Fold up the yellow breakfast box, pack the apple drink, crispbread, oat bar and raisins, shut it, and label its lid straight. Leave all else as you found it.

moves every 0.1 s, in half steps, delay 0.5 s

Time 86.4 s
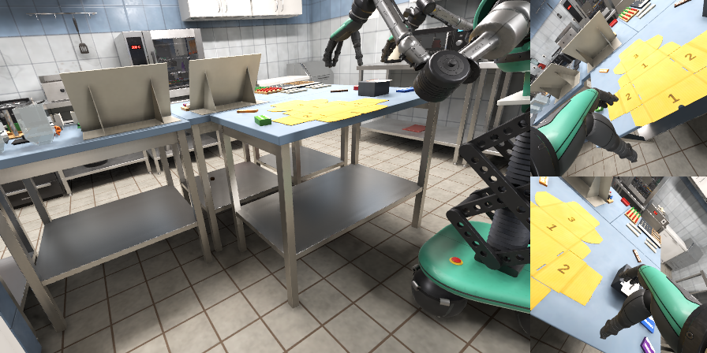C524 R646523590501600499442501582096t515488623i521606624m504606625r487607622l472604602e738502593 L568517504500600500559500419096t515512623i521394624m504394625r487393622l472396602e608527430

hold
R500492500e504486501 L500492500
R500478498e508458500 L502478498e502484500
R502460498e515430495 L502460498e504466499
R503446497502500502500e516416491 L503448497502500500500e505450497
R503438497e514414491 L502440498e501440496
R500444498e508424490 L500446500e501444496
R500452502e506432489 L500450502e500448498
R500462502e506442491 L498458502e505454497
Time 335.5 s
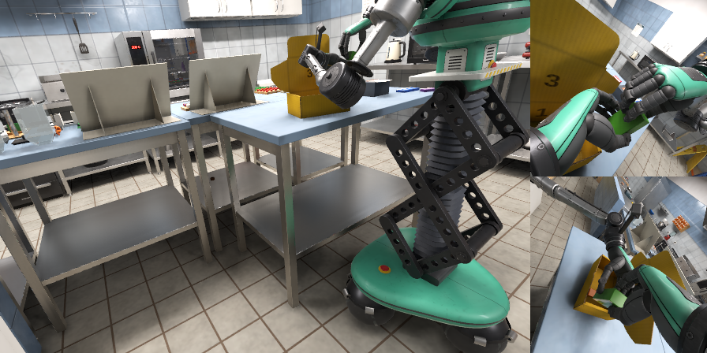C524 R586513554488599507401489487026t515524625i521565626m505564625r488562622l472561610e684513573 L582522555594531514515499401043t516484624i521426625m504426625r487426622l472430609e551528444

Rt500484499i500517499m500518500r500519500l500517499
Rt500483500i500517500m500518500r500520500l501513497
Rt500485500i500516500m500517500r500516499l501513495
Rr500511500l500511495
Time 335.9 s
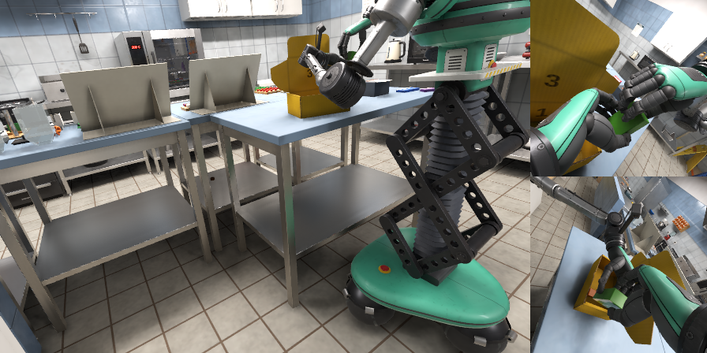C524 R586513554488599507401489487042t515517625i521575626m505573625r488572622l472573610e684513573 L582522555594531514515499401043t516484624i521426625m504426625r487426622l472430609e551528444

Rr500507500l500506497
hold
hold
hold
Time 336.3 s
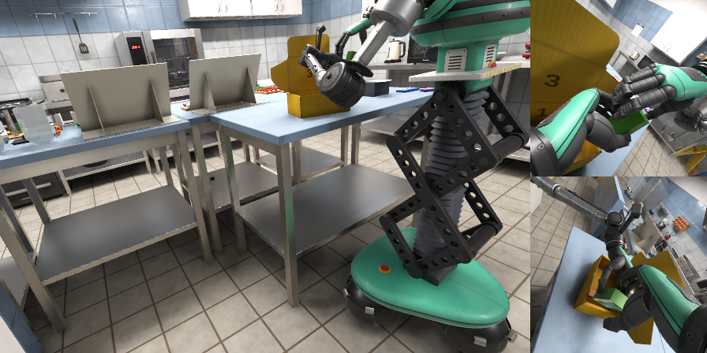C524 R586513554488599507401489487086t515496625i522598626m504596625r488595622l472595607e684513573 L582522555594531514515499401043t516484624i521426625m504426625r487426622l472430609e551528444

R500498500
R513480505r499501499
R533450516
R562444534500502500500
R588472554500506498500
R601508573498516498500r500500501 L492500500507508508500
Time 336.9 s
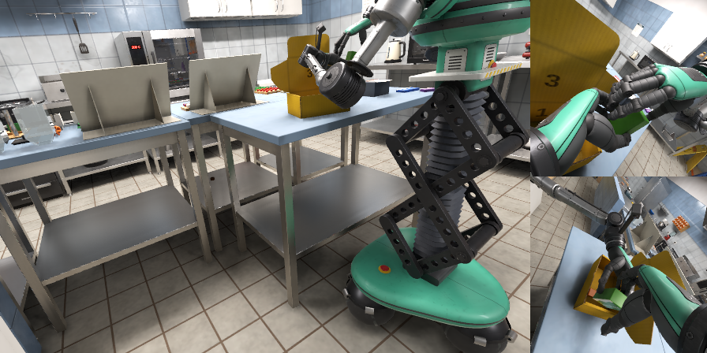C524 R586513554488599507401489487095t515492624i522602625m504601625r488601622l472599605e684513573 L582522555594531514515499401043t516484624i521426625m504426625r487426622l472430609e551528444

R598532583497528497500 L476502499514522521500
R591542590497536497500e623492462 L462504498522534531500
R587546591497540497500e614486455 L455506498525540536500
R585546590497540497500 L455508498525540536500
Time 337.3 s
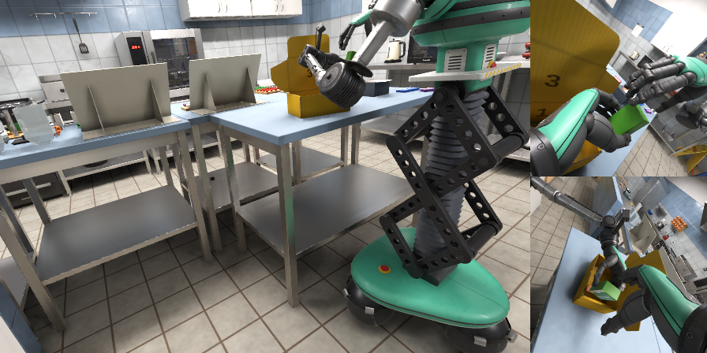C524 R597505560488599508401489488095t515492624i522602625m504601625r487602621l472599605e693509575 L581522555594531514515499401043t516484624i521426625m504426625r487426622l472430609e551528444

R587544589497540497500 L456506496522540538500
R589542589497540497500 L458506495522540538500
R589542587497540497500e559492447 L458506497524540538500m499505499r500503499
R589544587497540497500e540512447 L460508497525538536500
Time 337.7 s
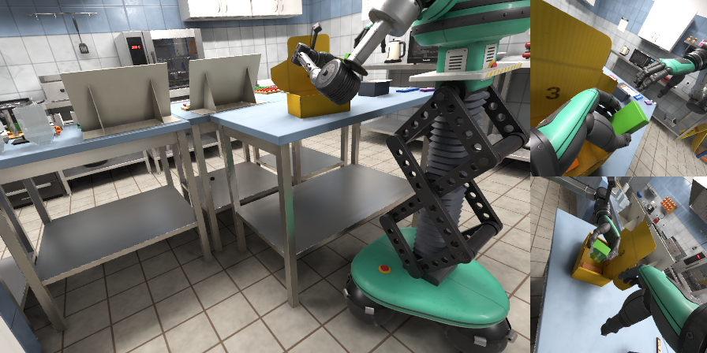C524 R616513577491599507401490511095t515492624i522602625m504601625r487602622l472599605e718508568 L575524554588547500494512401043t516484624i521426625m504426625r487427622l472430609e548525451

R589544587497540497500 L459508499525538536500
R591544588497540497500 L459510499524538538500
R591542588497540497500 L461508502524540538500
R594542586496542499500 L460510504522540538500
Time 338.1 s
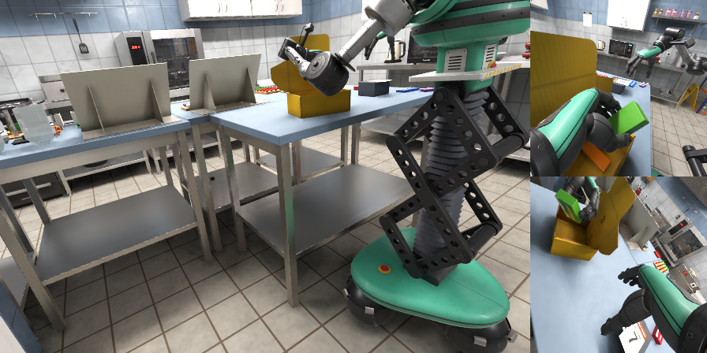C524 R634521595494600506408492538095t515492624i522602625m504601625r487602622l472599605e734503558 L566526553572569487463522410043t516484624i521426625m504426625r487427622l472430609e543519461

R596540587496542499500 L462510506523540536500
R598540583497542497500 L463512508525538536500
R601538580497540497500 L465512511525538536500
R605538572497540497500 L464512513524540538500
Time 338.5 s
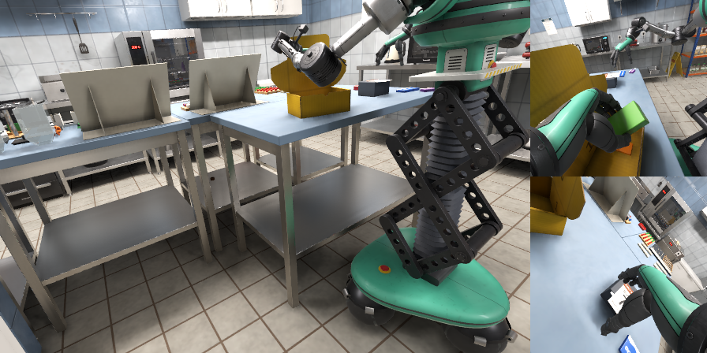C524 R652530613497600504422495562095t515492624i522602625m504601625r487602622l472599605e739507549 L556529553548586484435523428043t516484624i521426625m503427625r487427622l472430609e540513469

R610534567497542497500 L466512517522540538500
R590526548497534497500 L474508515518532529500
R548514525498518500500 L486504509511516515500
R513504507 L496500501
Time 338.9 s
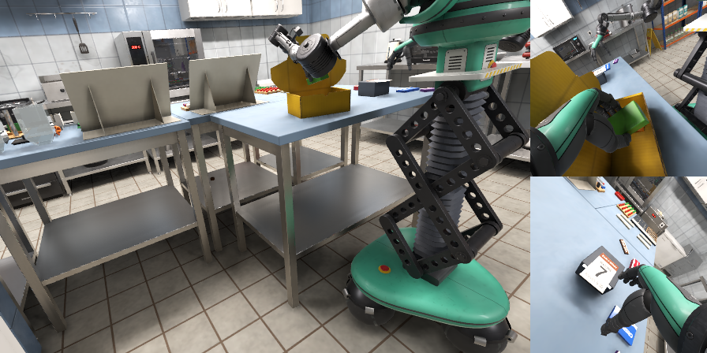C524 R672538629499600502442497582095t515492624i522602625m504601625r487602622l472599605e739510545 L548532554521597490413513452043t516484624i521426625m503427625r487427622l472430609e539508475

hold
hold
hold
hold
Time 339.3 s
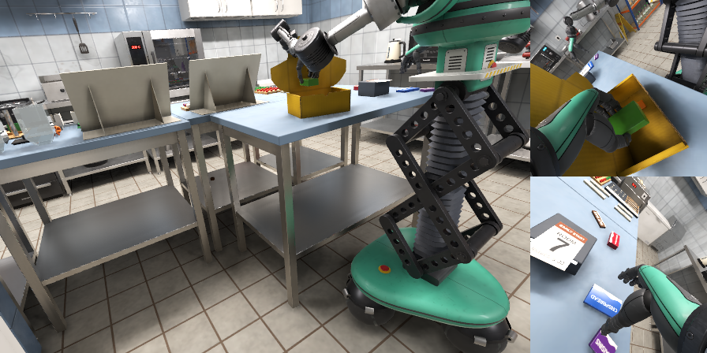C524 R690544639500600500461500592095t515492624i522602625m504601625r487602622l472599605e739511544 L542534558500600500404500472043t516484624i521426625m503427625r487427622l472430609e538504478

L502498500
hold
Lt499488499m501504499
hold
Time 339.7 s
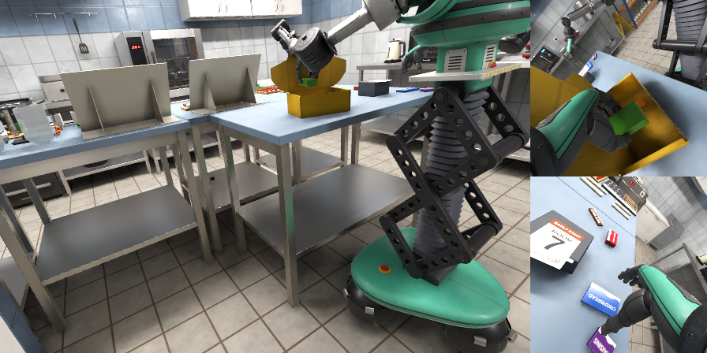C524 R689544639500600500461500592095t515492624i522602625m504601625r487602622l472599605e739511544 L542534557500600500404500472043t516484624i521426625m503427625r487427622l472430609e538504477

hold
R501534515500498500500t500505500i499494500m500495500r500495500l500495502 L502532500
R500570529500496500500t500510500r500490500 L502566500
R500596529t500504500m500495500l500496502 L502588500
R498594518t500503500i500496500m500495500r500496500 L500586502
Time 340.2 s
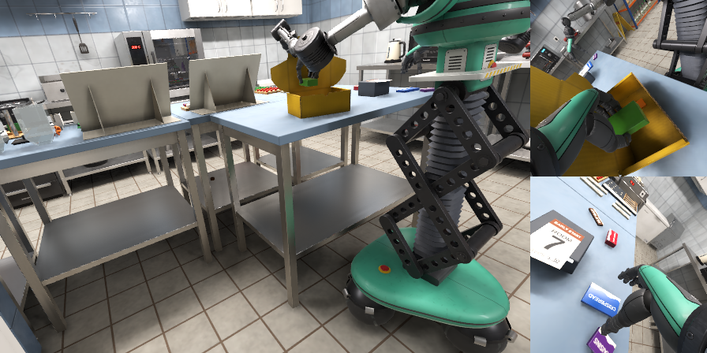C524 R689544639500600500461500592095t515492624i522602625m504601625r487602622l472599605e739511544 L542534557500600500404500472043t516484624i521427625m504427625r487427622l472430609e538504477

R499574506i500499500m500499500r500498500 L502586500500502500500
R500546500t500507500i500497500m500499500 L502582500
R500520500t500502500i500497500m500498500 L502566500
Rt500502500 L500544500
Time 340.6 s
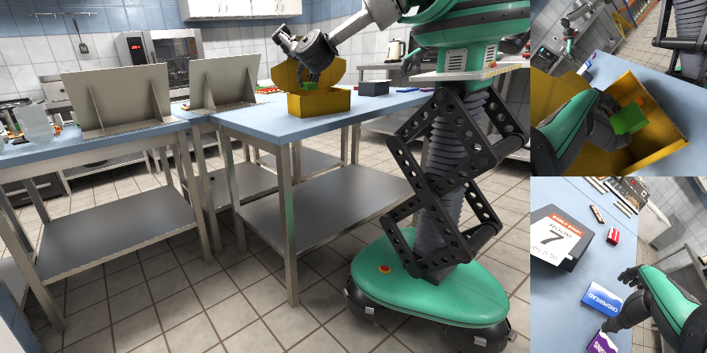C524 R689552642500600500460500592082t515499625i521596625m504597625r487595622l473592608e736512546 L542542557500600500404500472043t516484625i521427625m504427625r487427622l472430609e540508476

R500500500t500499500 L500522500
hold
hold
hold
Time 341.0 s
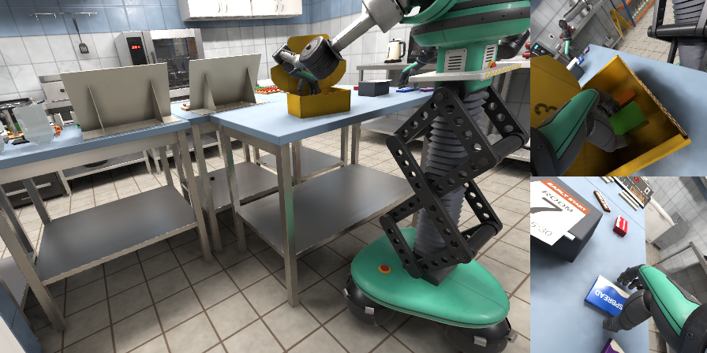C524 R689566643500600500460500592076t515503625i521593625m504594625r487592622l473593608e734516545 L542559557500600500404500473043t516484625i521427625m504427625r487427622l472430609e543512477

hold
Rt500503500i500495500m499495500r500496500l500496501 Lt499494499i500503499m500502499r500501500
Lt500501500i500501500m500501500r500501500
Rt500503500i500495500m500495500r500496500l500496501 Li500499500m500499500r500499500l500499500
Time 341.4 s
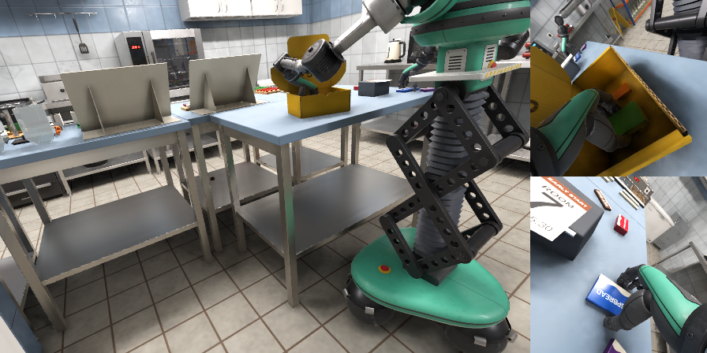C524 R689566643500600500460500592074t515503625i521591625m505592625r487592622l473593608e734516545 L542563557500600500404500473043t516484625i521427625m504427625r487427622l472430609e543513477

Rt500503500i500495500m500495500r500496500l500493501 Lt500501500i500498500m500498500r500498500l500498500
Rt500503500i500495500m500495500r500495500 Lt500501500i500498500m500497500r500497500l500497500
Rt500503500i500495500m500495500r500495500l500495500 L500500500t500503500i500497500m500497500r500497500l500496500
Rt500503500i500495500m500495500r500495500l500497500 Lt500505500i500494500m500493500r500492500l501491500
Rt500503500i500495500m500495500r500495500l500497500 Lt500502500l500488500
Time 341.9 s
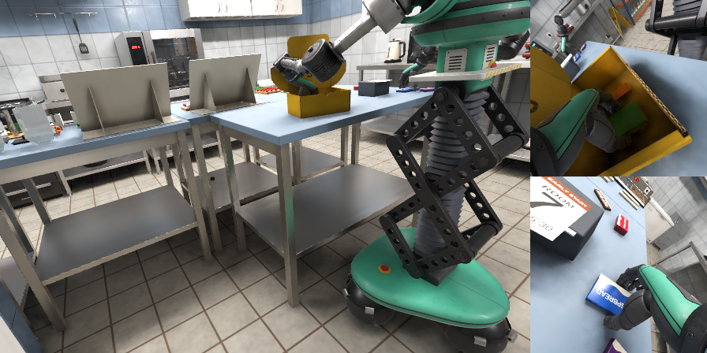C524 R689566643500600500460500592066t515505625i521586625m504587625r487588622l473589609e734516545 L542563557500600500404500473046t516486625i521426625m504426625r487427622l472430609e543513477

Rt500499500i500499500m500495500r500495500l500496500 Ll500491500
Rt500501500m501500500r500494500l500495500 Lm500499500
Rt500507500i500498500m500501500 Lt499499500
Rt500512499i500495499m500499499r500498499
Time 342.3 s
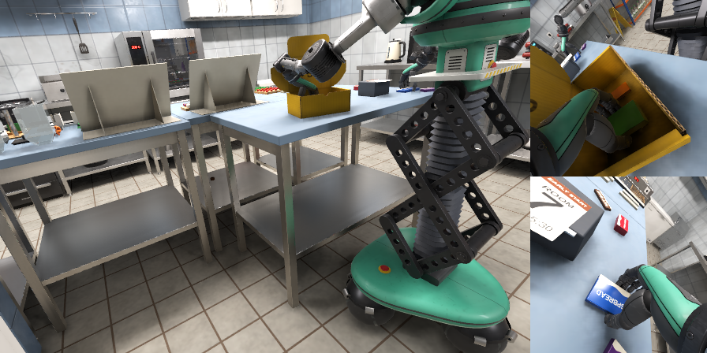C524 R689566643500600500460500592057t515508625i521580625m504581625r487582622l473582609e734516545 L542564557500600500404500473053t516489625i521421625m504421625r487422622l472424609e543513477

Rt500513499i500494499r500497499
Rt500513499i500493499m500496499 L500498500
Rm500496500r501497500l500498500
L500496500
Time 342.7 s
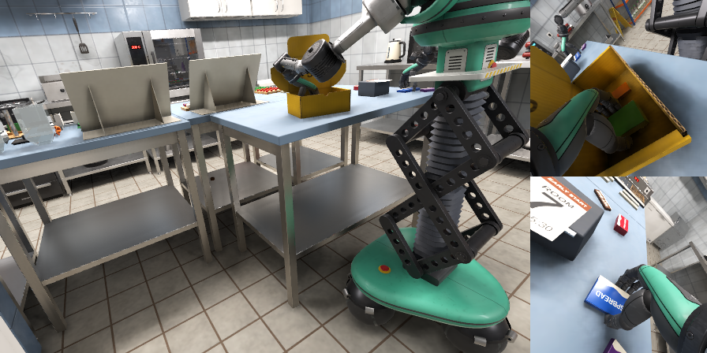C524 R689566643500600500460500592056t515508625i520579625m504579625r487577622l473576610e734516545 L542564557500600500404500473057t515489625i521418625m504418625r487417622l472415609e543513477

Rt499512499 L500474498
L498438498
L498408498e479474495
L500400498e478468499
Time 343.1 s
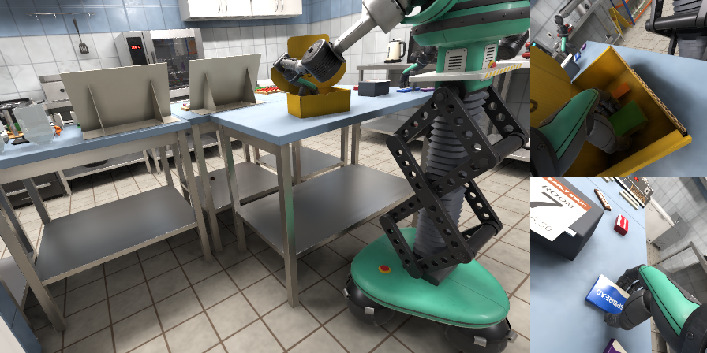C524 R689566643500600500460500592053t516510624i521578625m504578625r487577622l473576610e734516545 L542563557500600500404500473056t515489625i521418625m504418625r487417622l472415609e543513477

L494402490500496500500
L484410478500488500500
R500492500 L468428460498474500500
R500476498 L452454440498460500500
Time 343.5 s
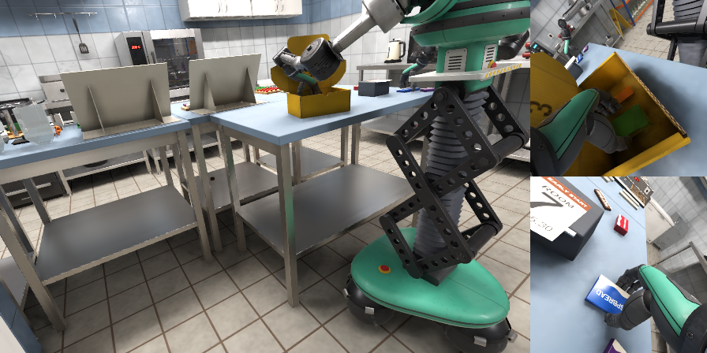C524 R689566643500600500460500592053t516510624i521578625m504578625r488577622l472574610e734516545 L542553557500600500404500473056t515489625i521418625m504418625r487417622l472415609e541510476

R498448498e515480507 L440476427498452498500
R498416498 L437484423500450498500
R498418498 L450488438500460500500
R500452500 L474492468500478500500
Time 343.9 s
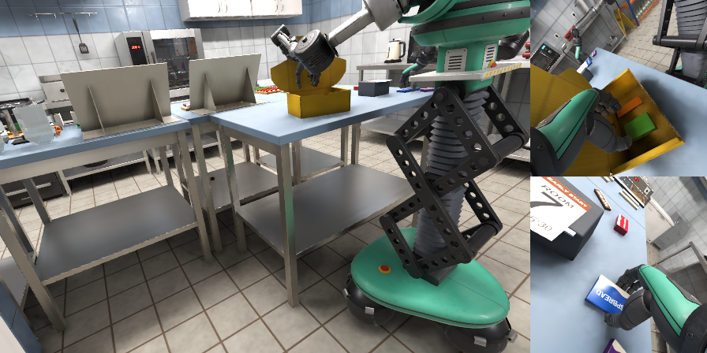C524 R689566644500600500460500592053t516510624i521578625m504578625r488577622l472574610e734515545 L539535554499600500406500465056t515489625i521418625m504418625r487417622l472415609e536506472

R502488500
L502500502
hold
R493494496500498500500 L494500499500498500500
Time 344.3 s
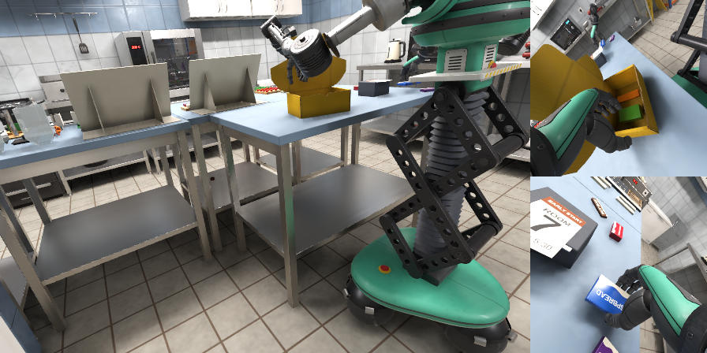C524 R689552643500600501460500592053t516510624i521578625m504578625r488577622l472574610e737511547 L527531540500600500422500437056t515489625i521418625m504418625r487417622l472415609e532506453

R457464480500488500500 L463500490500484500500
R420434464500476500500 L430500485500466500500
R398418451500468500500 L408500480500456500500
R394420444500468500500 L406502479500456500500
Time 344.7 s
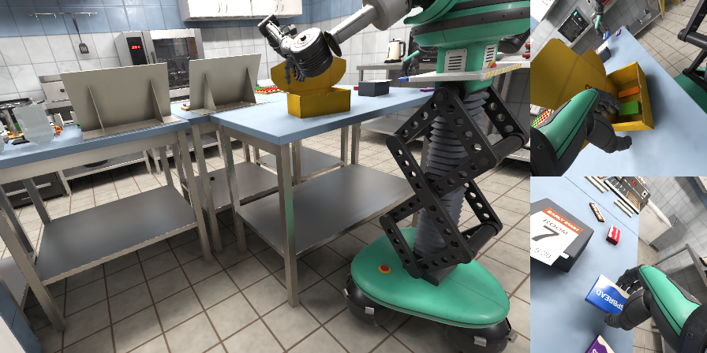C524 R689551644500600500460500592053t516510624i521578625m504578625r488577622l472574610e737511547 L527530539500600500424500435056t515489625i521418625m504418625r487417622l472415609e532506452

R394430432500468500500 L406500479500456500500
R396440422498466500500 L408500480500456500500
R401454411498466500500 L408500482500456500500
R403462403500466500500 L414500483500460500500
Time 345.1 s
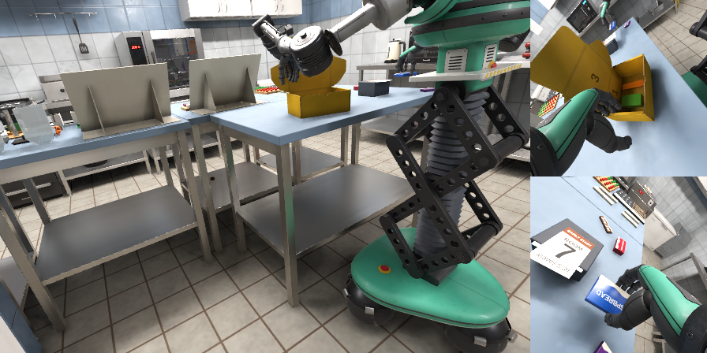C524 R677541638500600500448500585053t516510624i521578625m504578625r488577622l472574610e737508550 L516530536500600500438500422056t515489625i521418625m504418625r487417622l472415609e531505448

R404472397500466502500 L443498488500474502500
R407478393498468502500 L477498493
R409484392498468502500 L498500500500498502500
R409486390498468502500
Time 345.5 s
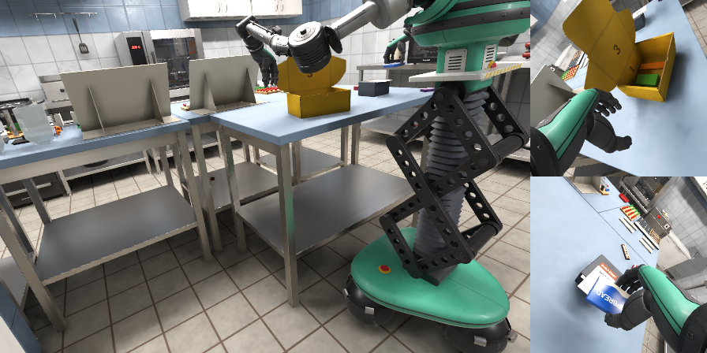C524 R656528623501600500430500571053t516510624i521578625m504578625r488577622l472574610e736504556 L497531532501600500464500407056t515489625i521418625m504418625r487417622l472415609e530502445

R405488393500468502500
R400490396500468502500
R394496403500466502500
R389500410498466500500
